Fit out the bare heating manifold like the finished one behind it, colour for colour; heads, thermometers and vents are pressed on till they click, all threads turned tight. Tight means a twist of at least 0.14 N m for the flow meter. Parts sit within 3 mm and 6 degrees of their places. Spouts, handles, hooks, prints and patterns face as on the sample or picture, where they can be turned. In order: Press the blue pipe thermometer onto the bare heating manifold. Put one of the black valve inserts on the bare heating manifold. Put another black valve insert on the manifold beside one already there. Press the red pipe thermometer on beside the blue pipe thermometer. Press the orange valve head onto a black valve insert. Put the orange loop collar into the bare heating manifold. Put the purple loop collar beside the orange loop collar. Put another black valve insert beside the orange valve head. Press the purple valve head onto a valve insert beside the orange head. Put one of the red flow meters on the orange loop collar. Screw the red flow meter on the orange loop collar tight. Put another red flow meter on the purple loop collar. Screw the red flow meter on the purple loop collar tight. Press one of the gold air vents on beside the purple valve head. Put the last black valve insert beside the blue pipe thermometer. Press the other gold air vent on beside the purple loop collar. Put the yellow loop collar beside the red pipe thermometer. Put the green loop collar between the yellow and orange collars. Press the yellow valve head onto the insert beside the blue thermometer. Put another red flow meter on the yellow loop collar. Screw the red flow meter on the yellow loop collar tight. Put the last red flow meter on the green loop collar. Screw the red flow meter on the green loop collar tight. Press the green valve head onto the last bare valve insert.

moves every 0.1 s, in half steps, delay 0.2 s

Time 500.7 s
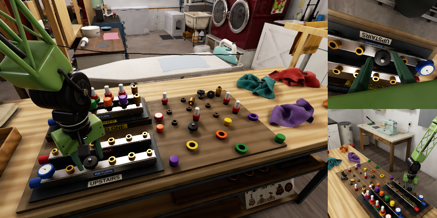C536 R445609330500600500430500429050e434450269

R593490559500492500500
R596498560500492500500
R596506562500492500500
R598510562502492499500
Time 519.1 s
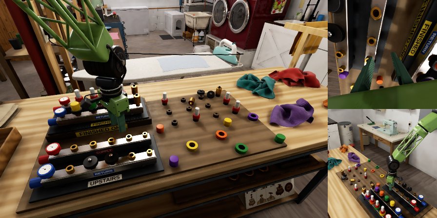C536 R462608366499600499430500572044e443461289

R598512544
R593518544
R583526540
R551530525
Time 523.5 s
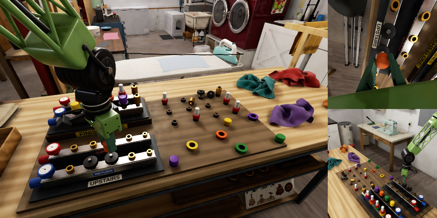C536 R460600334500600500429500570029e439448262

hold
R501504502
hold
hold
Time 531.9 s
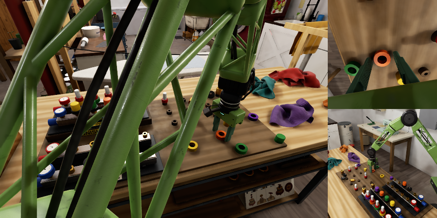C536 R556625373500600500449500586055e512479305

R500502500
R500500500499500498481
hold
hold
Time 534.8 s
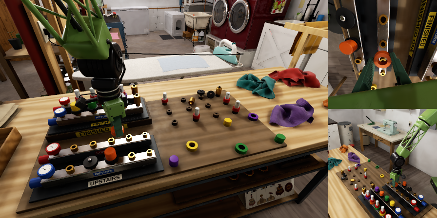C536 R458603355500600500449500586040e454452280

R497516499
hold
hold
R500500500
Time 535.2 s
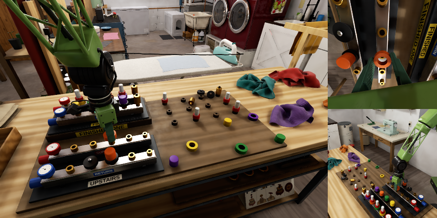C536 R454608354500600500449500586040e452453284

hold
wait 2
R500506500
R500512500
R500514500
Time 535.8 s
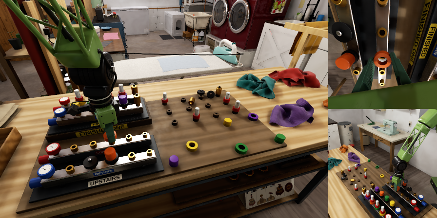C536 R454609354500600500449500586040e452454284

R500514500
R500520500
R499524498
R499518498
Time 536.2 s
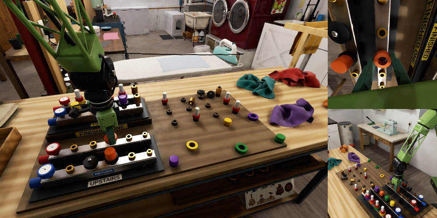C536 R454612354500600500449500586040e452455286

R500508500500500500511
hold
hold
hold
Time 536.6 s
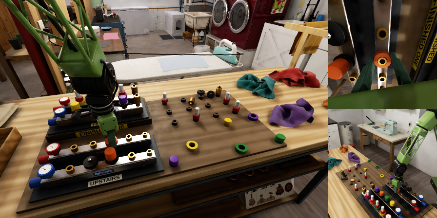C536 R454615354499600500449500586051e452456289

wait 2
R500484500
R505468502500500500504
R537464511
R574474524
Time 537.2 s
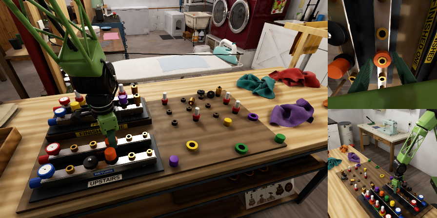C536 R454614354499600500449500586051e452456288

R598486534
R602496534
R605504535
R606506533
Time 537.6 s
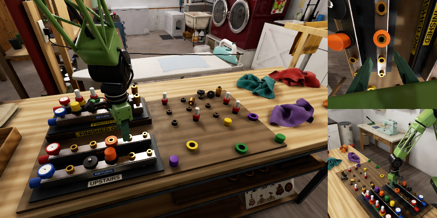C536 R467608358499600500449500586055e459455286

R604504533
R604504533
R605504535
R605504535
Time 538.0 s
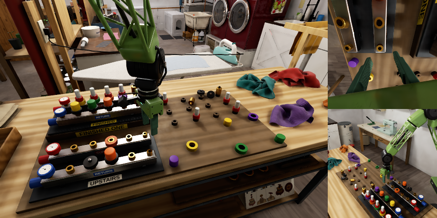C536 R490609366499600500449500586055e471459292

R605504535
R605504535
R605504535
R604504533
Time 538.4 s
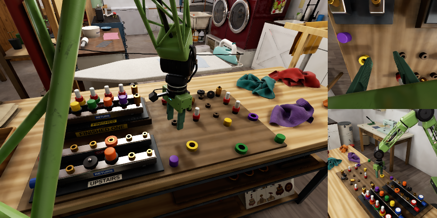C536 R516609374499600499449500586055e487466299

R604504533
R604506533
R605506535
R605504535
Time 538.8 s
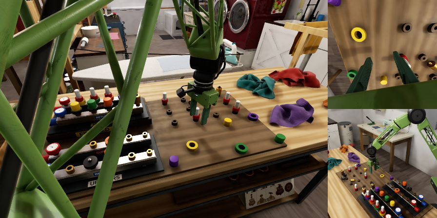C536 R535610381499600499449500586055e497471303

R605504535
R604504533
R604504533
R605504535
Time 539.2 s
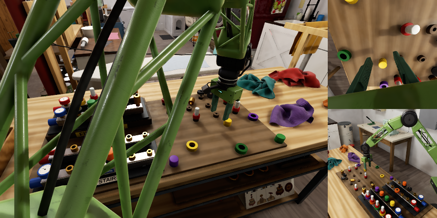C536 R561611389499600499449500586055e513483310

R605506535
R602508534
R599514531
R589520529
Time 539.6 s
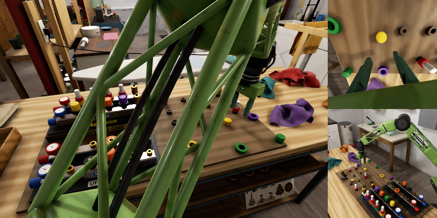C536 R581612396499600499449500586055e523492314

R558528520
R525530509
R505524502
R500514500
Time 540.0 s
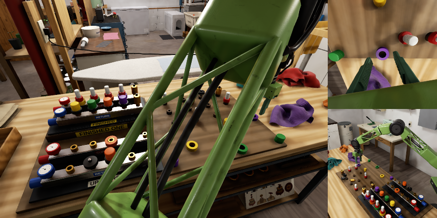C536 R599616402499600499449500586055e535505319

R498506501
hold
hold
R500516500499500498500
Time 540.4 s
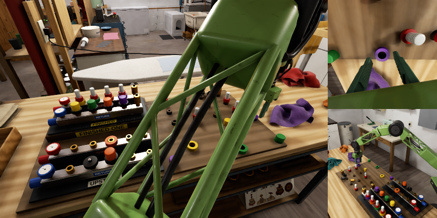C536 R600619402500600500449500586055e536507320

R499532498
R498532501
R500520500
R500512500
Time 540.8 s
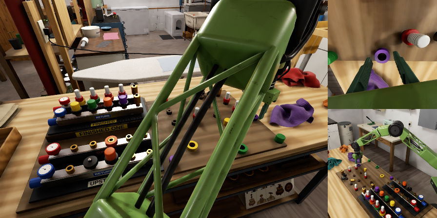C536 R600624402500600499449501586055e536509321

R500512500
hold
hold
R500500500502500499481
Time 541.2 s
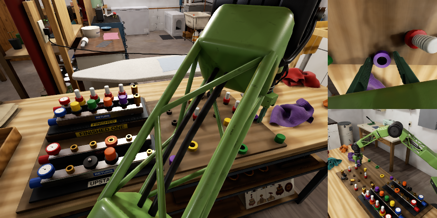C536 R600627402500600499449501586055e537509322

R500500500
R500498500500500500500
R500500500
hold
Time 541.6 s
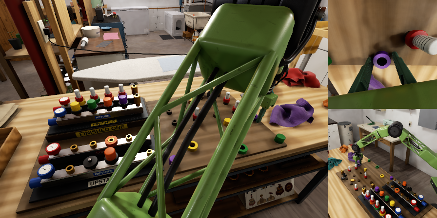C536 R599627402501600500449500586044e537509321

hold
R500498500500500500495
R500492500
R495484498
R469472489
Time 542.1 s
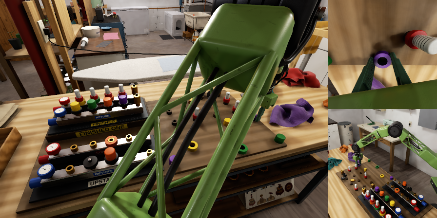C536 R599626402501600500449500586040e536509321

R440464479
R413466473
R403476468
R400482465
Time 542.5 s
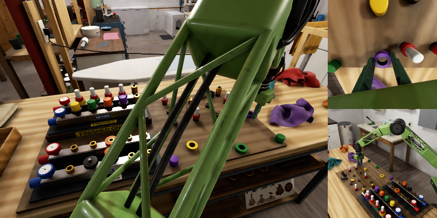C536 R591620399501600500449500586040e532502319

R398484466
R398484466
R396484467
R397484464
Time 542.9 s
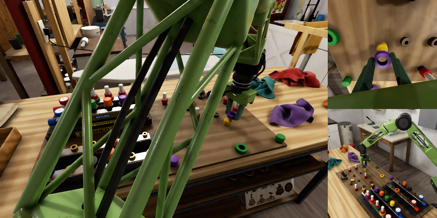C536 R569617392501600500449500586040e518488313

R398484466
R398482466
R398484466
R398484466
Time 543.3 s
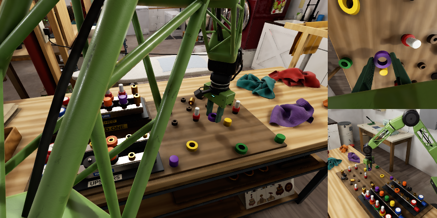C536 R546613384501600500449500586040e505477307

R398484466
R398484466
R398484466
R398484466
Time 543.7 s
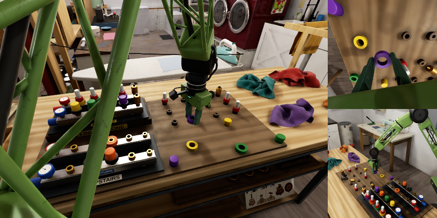C536 R524610377501600500449500586040e491468300

R398484466
R398484466
R398484468
R398486468
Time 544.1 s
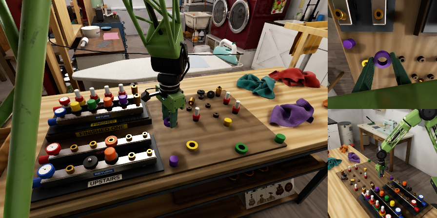C536 R502606369501600500449500586040e478461294

R398486466
R398492466
R407500468
R438518480
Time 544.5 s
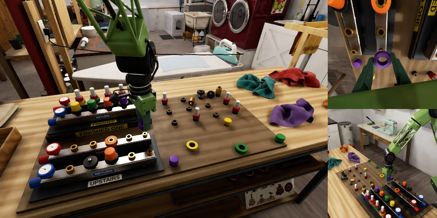C536 R480603362501600500449500586040e466455286

R472530490
R493528499
R497514499
R500504500
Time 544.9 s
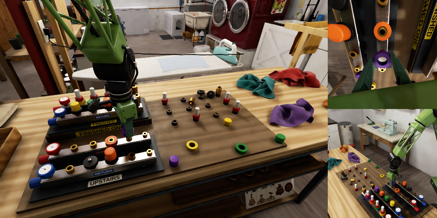C536 R468608358501600500449501586040e459454285

R501504502
hold
hold
hold
